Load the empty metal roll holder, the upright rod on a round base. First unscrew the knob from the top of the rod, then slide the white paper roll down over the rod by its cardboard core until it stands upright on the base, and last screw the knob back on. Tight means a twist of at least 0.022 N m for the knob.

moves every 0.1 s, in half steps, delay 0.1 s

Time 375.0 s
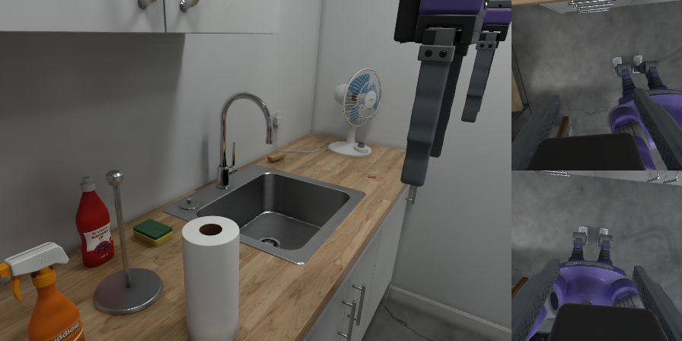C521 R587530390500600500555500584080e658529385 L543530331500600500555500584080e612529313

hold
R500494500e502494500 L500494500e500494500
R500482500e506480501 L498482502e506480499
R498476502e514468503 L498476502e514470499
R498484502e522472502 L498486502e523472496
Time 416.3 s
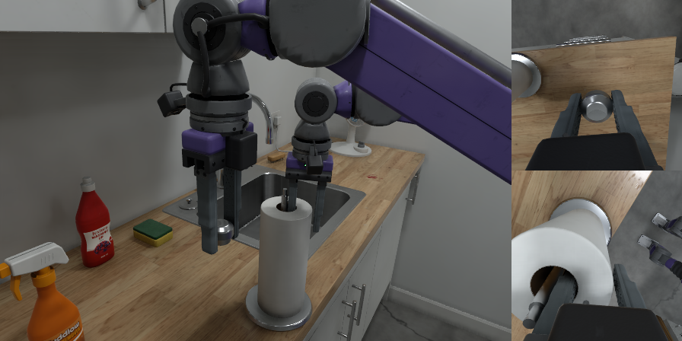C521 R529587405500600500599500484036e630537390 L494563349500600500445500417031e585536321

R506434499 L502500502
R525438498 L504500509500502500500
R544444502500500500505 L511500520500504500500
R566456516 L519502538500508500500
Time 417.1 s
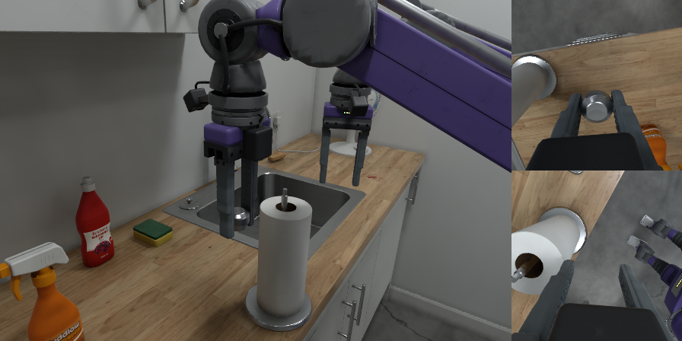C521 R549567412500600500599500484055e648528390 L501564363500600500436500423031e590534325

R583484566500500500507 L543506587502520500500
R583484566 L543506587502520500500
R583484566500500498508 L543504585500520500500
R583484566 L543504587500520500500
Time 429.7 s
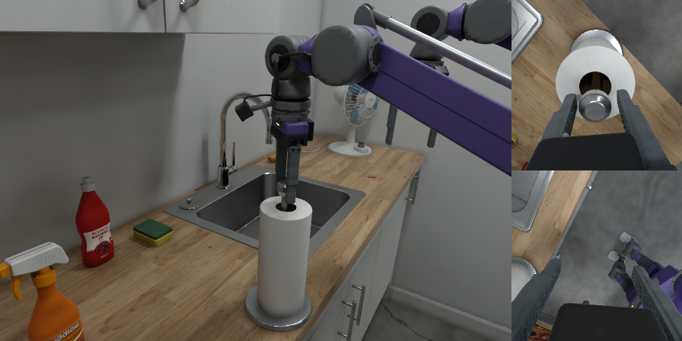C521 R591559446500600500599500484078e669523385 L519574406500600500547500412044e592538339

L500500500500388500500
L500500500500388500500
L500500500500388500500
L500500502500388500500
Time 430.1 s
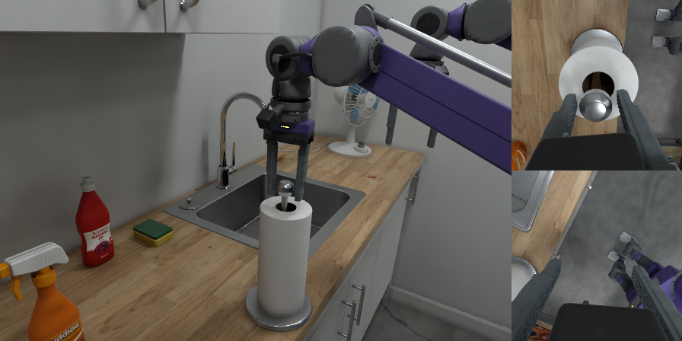C521 R591559446500600500599500484078e669523385 L519574406500600500597500475044e592537339

L500500502500388500500
L500500500500388498500
L500500500500390498500
L500500500500390500500
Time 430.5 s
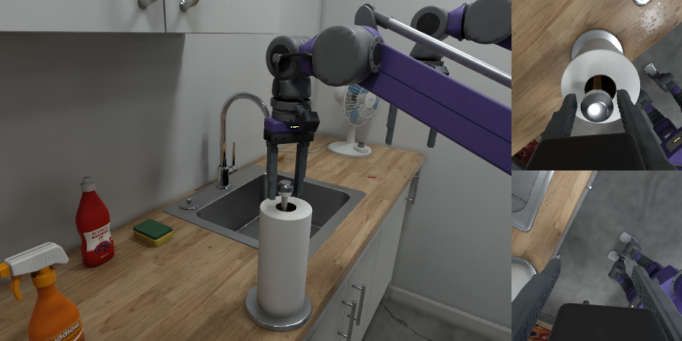C521 R591559446500600500599500484078e669523385 L519574406500600500583500555044e592538339

L500500500500388500500
L500500500500388500500
L500500500500388500500
L500500500500388500500
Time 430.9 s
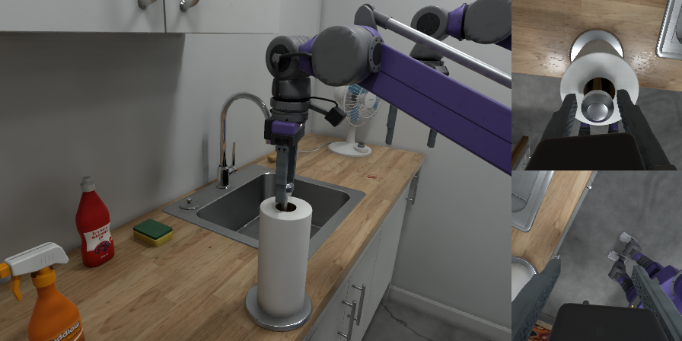C521 R591559446500600500599500484078e669523385 L519574406500600500516500599044e592538339

L500500500500388500500
L500500500500390500500
L502500500500390500500
L500500500500388500500
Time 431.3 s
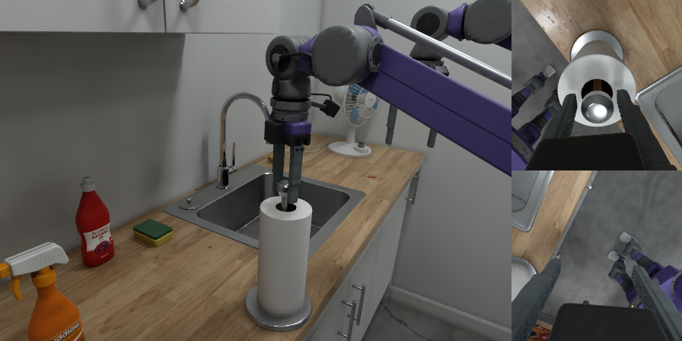C521 R591559446500600500599500484078e669523385 L519574406500600500438500578044e592538339

L500500500500388500500
L500500500502388500500
L500500500502392500500
L500500498500426500500
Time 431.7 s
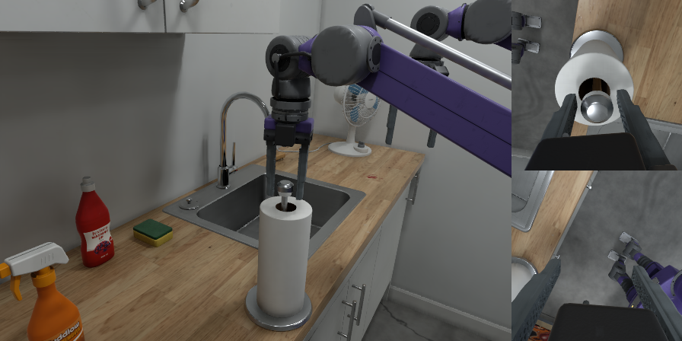C521 R591559446500600500599500484078e669523385 L519574406500600500400500507044e592538339

L500500500500470500500
L500500500500494500500
L500500500500500500460
L500500500500500500460
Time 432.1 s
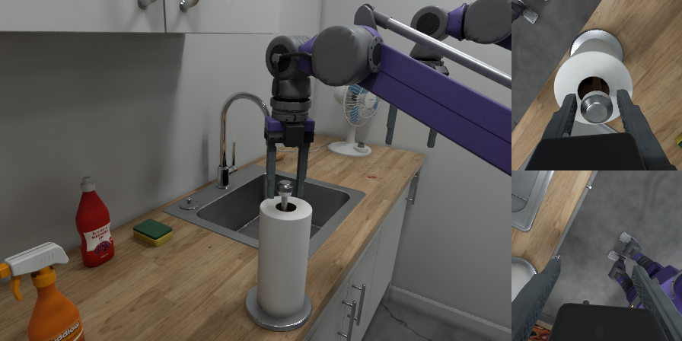C521 R591559446500600500599500484078e669523385 L519574406500600500401500484044e592538339

L500500500500500500460
L500500500500500500490
L500500500500504500490
L500500500500536500490
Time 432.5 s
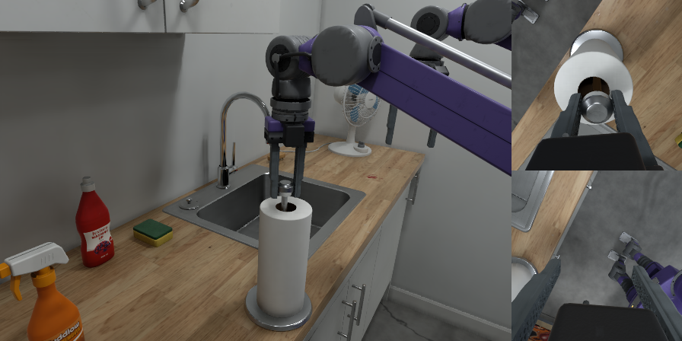C521 R591559446500600500599500484078e669523385 L519574406500600500401500484032e592538339

L500500500500578500500
L500500500500602500500
L500500500500608500500
L500500500500610500500
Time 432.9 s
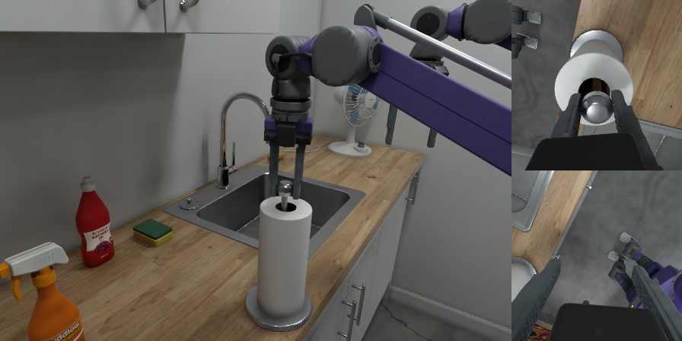C521 R591559446500600500599500484078e669523385 L519574406500600500409500541032e592538339

L502500500500610500500
L502500500500608500500
L502500500500608500500
L502500498500608500500
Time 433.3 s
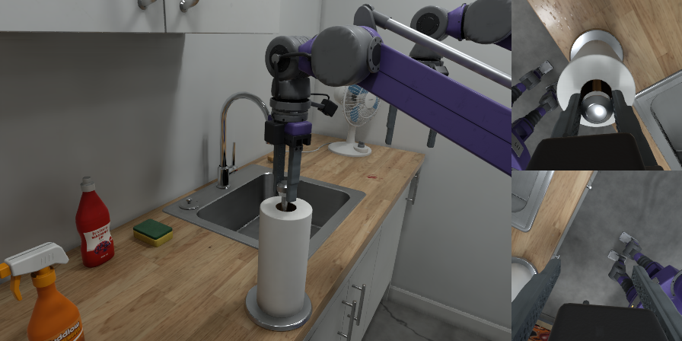C521 R590559446500600500599500484078e669523385 L519574406500600500467500594032e592538339

L502500498500608500500
L502500498500610500500
L500502498498610500500
L500502498498608500500
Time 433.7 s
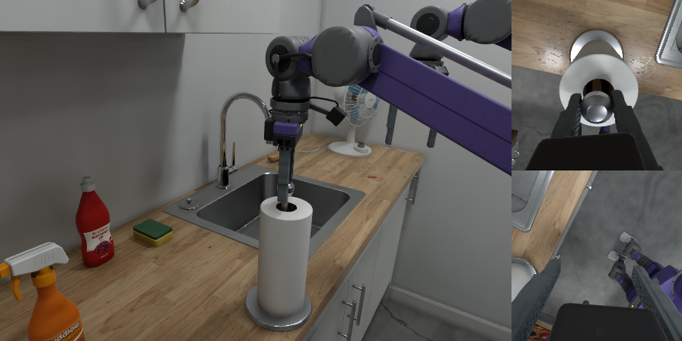C521 R591559446500600500599500484078e669523385 L519574406500600500546500589032e592538339

L500502498500608500500
L500500498500608500500
L500500498500608500500
L500500498500600500500
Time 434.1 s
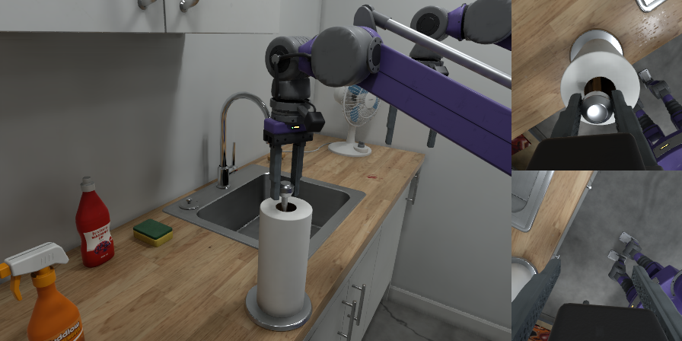C521 R591559446500600500599500484078e669523385 L519574406500600500596500529032e592538339

L500500498500586500500
L500500498500568500500
L500500498500552500500
L500500498500530500500
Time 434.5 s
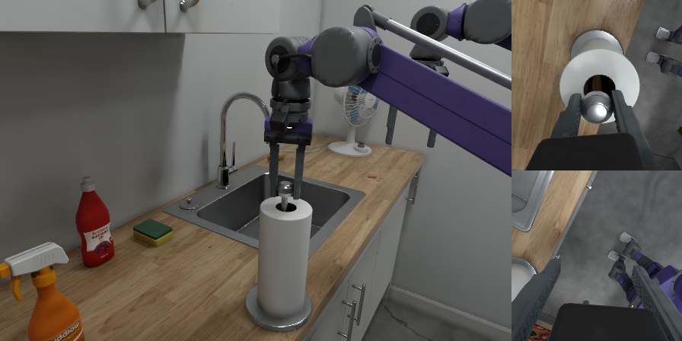C521 R591559446500600500599500484078e669523385 L519574406500600500596500471032e592538339

L500500500500512500500
L500500500
hold
L500500500500502500524
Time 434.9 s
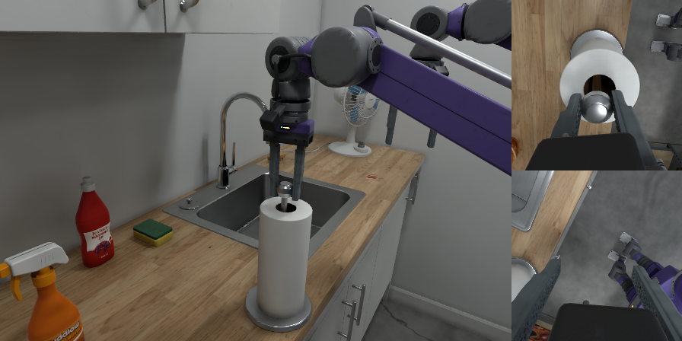C521 R591559446500600500599500484078e669523385 L519574406500600500593500463032e592538339

hold
hold
hold
hold
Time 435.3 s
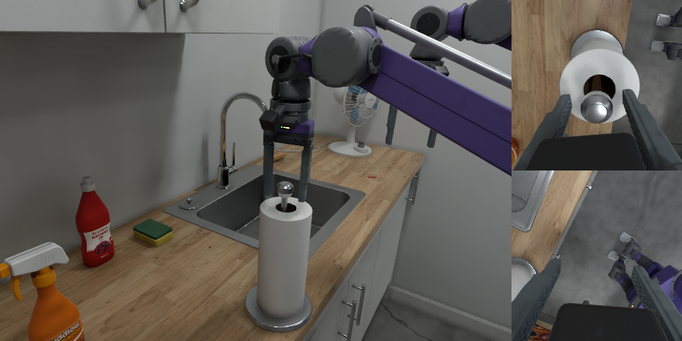C521 R591559446500600500599500484078e669523385 L519574406500600500593500462056e592538339

L500498500504494503500
L500496500507484507500
L500492502516468515500
L500486502525456521500
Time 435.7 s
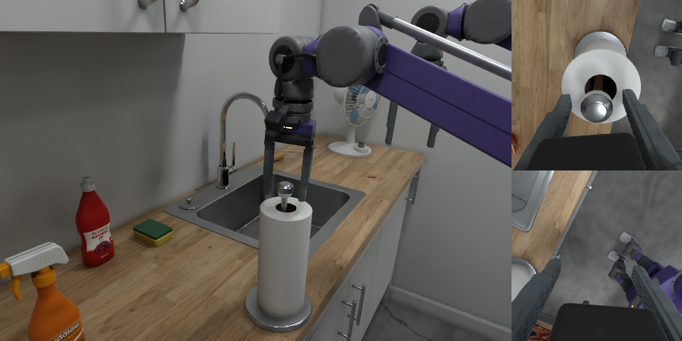C521 R590559446500600500599500484078e669523385 L519573406494600506596507474056e596534335

L500486500532448524500
L500488500538444525500
L500490500540442524500
L500492500543444522500
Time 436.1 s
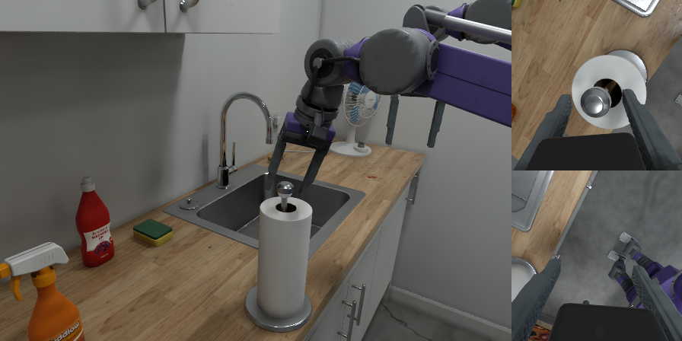C521 R591559446500600500599500484078e669523385 L519571406470592524595526519056e612525320

L500496502545446520500
L498500502547448519500
L495504503550452517500
L493506505552454518500
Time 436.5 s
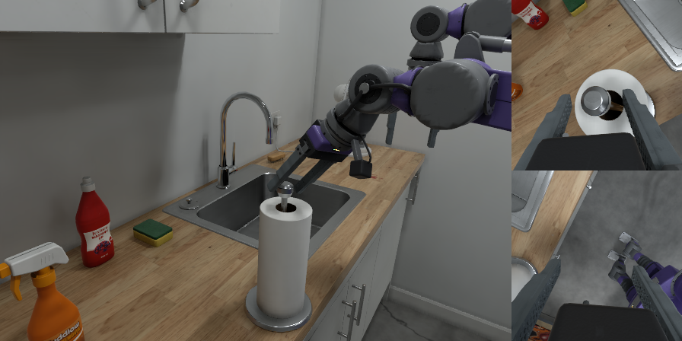C521 R591559446500600500599500484078e669523385 L518571407445575537575524561056e624523308

L489506504552456516500
L489504506550462513500
L491504504541472510500
L495502503527482507500
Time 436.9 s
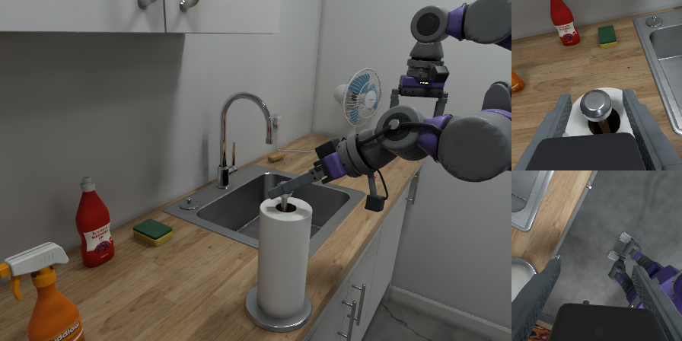C521 R591559446500600500599500484078e669523385 L516572408427554543553504585056e628523303

L496502501513490504500
L498500502
hold
hold
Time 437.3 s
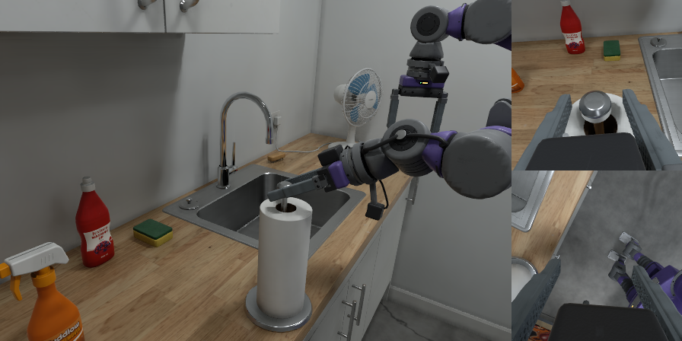C521 R591559446500600500599500484078e669523385 L516572408424550543549500587056e628523302

L498500500500500500487
L496500499500500500460
L496502499500500500460
L498502500500500500460
L500500500500500500468
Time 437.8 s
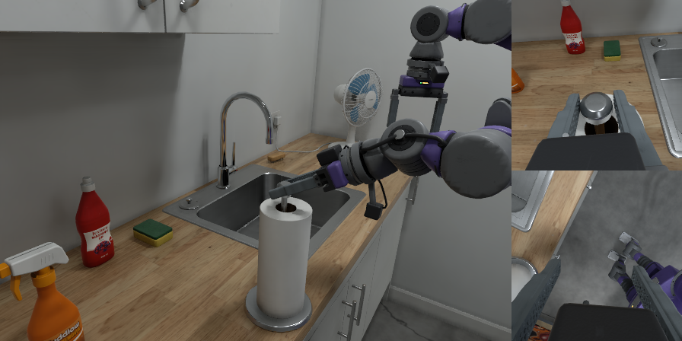C521 R591559446500600500599500484078e669523385 L515572408424550543549500587031e628523303

L500498500
L500488500
L500478500
L496476499
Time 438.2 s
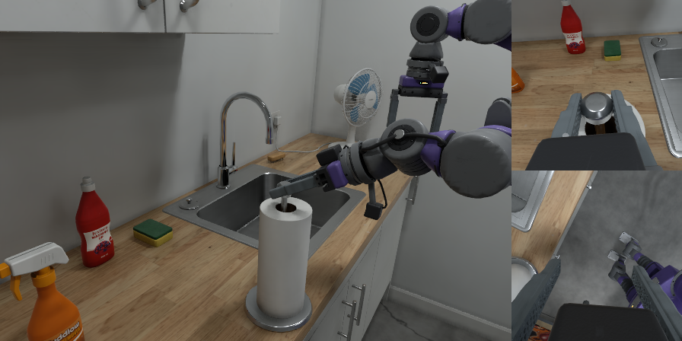C521 R590559446500600500599500484078e669523385 L515571408425550542549500587031e628523303

L492482501
L482486501
L471490503
L459494503
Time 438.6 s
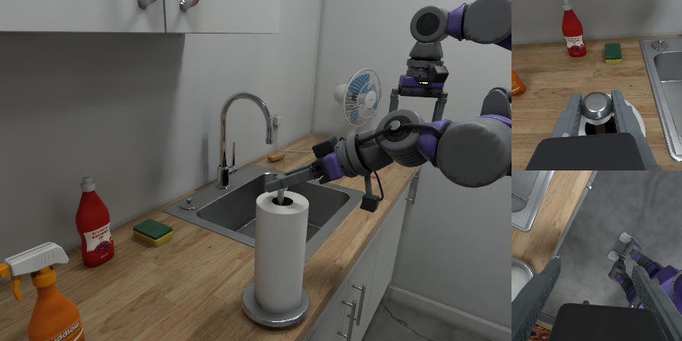C521 R590559446500600500599500484078e669523385 L512568408425550543549500587031e627523305

L448496505
L436494507
L426494507
L417496507
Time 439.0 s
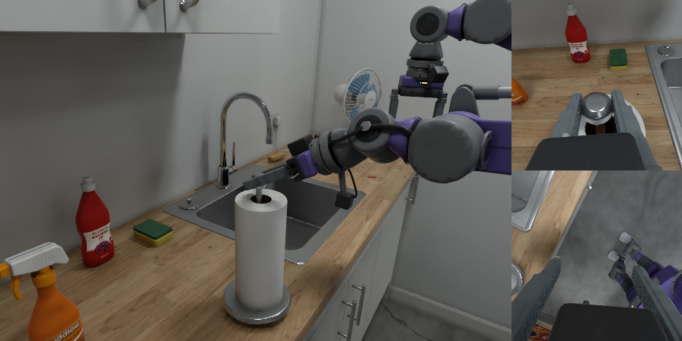C521 R590559446500600500599500484078e669523385 L499568410425550543549500587031e619523313

L413496508
L411494508
L411494508
L411494508
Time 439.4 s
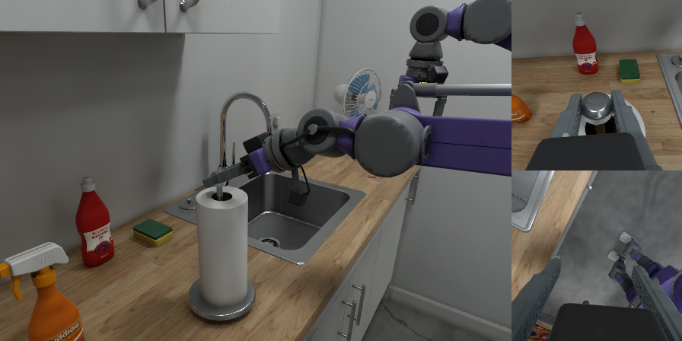C521 R590559446500600500599500484078e669523385 L479568412425550543549500587031e607527322

L411494508
L413494508
L413494508
L417494507
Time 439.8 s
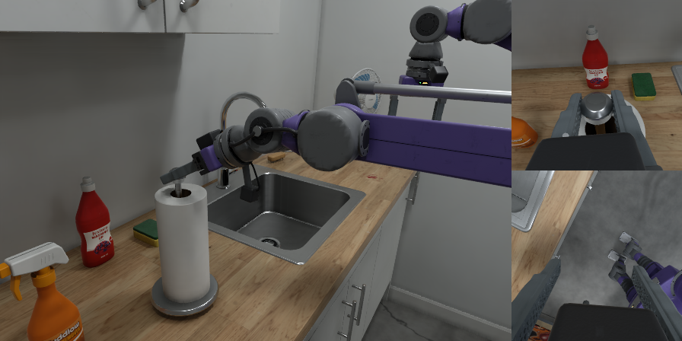C521 R590559446500600500599500484078e669523385 L459568414425550543549500587031e591535331

L422494506
L432494506
L444494506
L457494504
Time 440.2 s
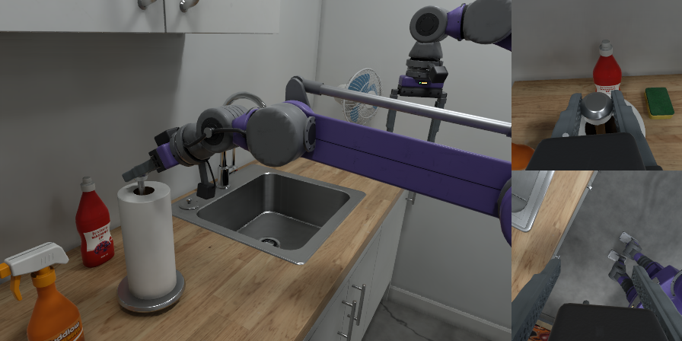C521 R590559446500600500599500484078e669523385 L443568415425550542549500587031e578546337

L467496502
L480502500
L488508500
L496512499
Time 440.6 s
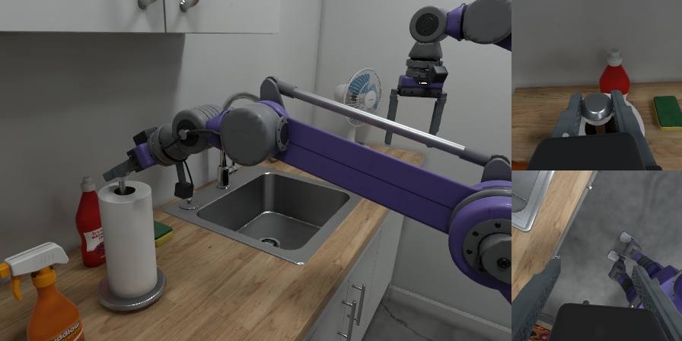C521 R590559446500600500599500484078e669523385 L435570416425550543549500587030e572552339

L502512498
L506506499502502500500
L504508501500504498500
L502508502498508498500
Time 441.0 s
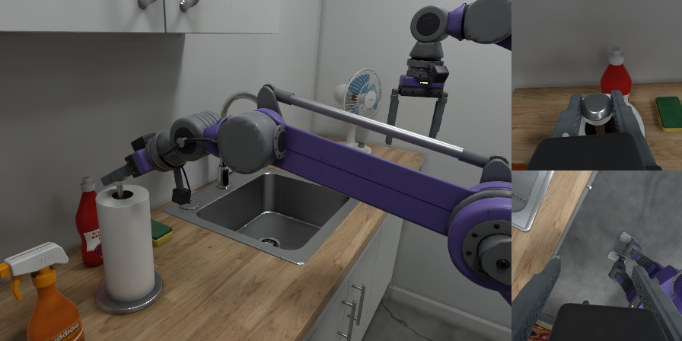C521 R591559446499600500599500484078e669523385 L435571416424549544550500587030e572552338

L502508502498512498500
hold
hold
hold
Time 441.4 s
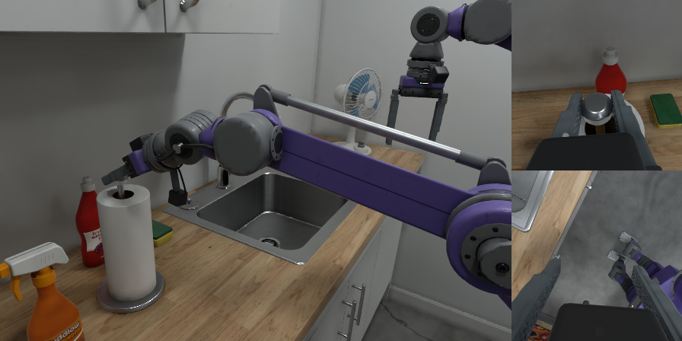C521 R591559446500600500599500484078e669523385 L435571417427549548555500584030e571552338

hold
R498500500 L500496498500500500500
hold
hold
L502496498
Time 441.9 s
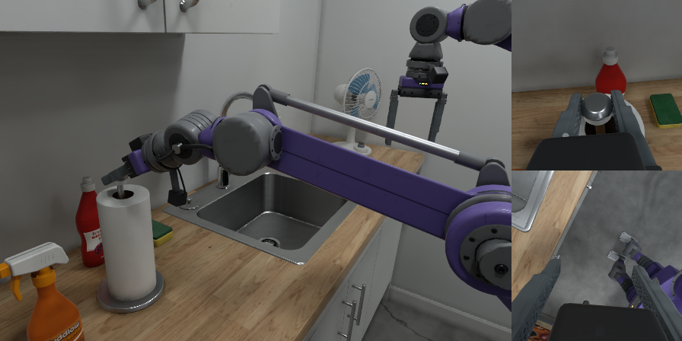C521 R590560446500600500599500484078e669523385 L435571417427550548555500584030e571552338

hold
L502494498
hold
hold
hold
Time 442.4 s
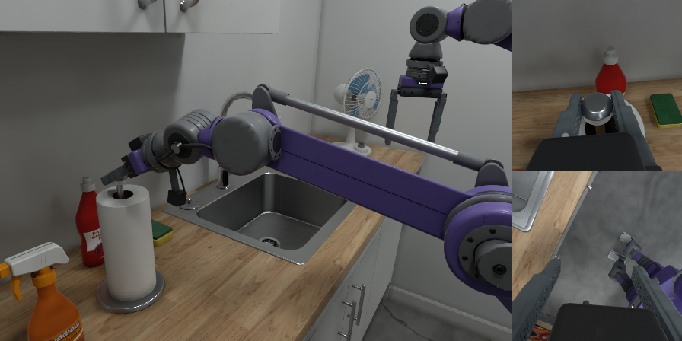C521 R590559446500600500599500484078e669523385 L435571417427550548555500584030e571553338

L502498500500500500520
hold
hold
hold
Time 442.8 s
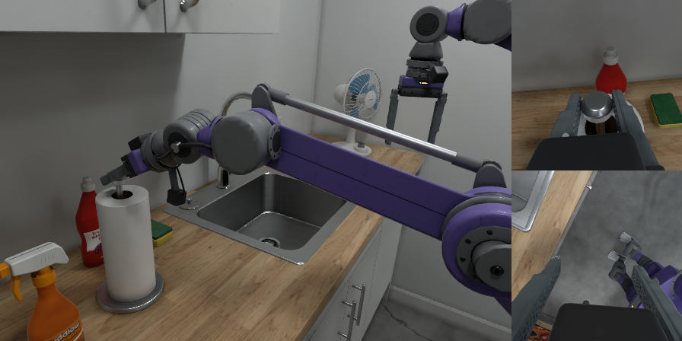C521 R591559446500600500599500484078e669523385 L435571417427550547555500584047e571553338

L500502498500500500504
L505504495
L512504490500502500510
L525492484
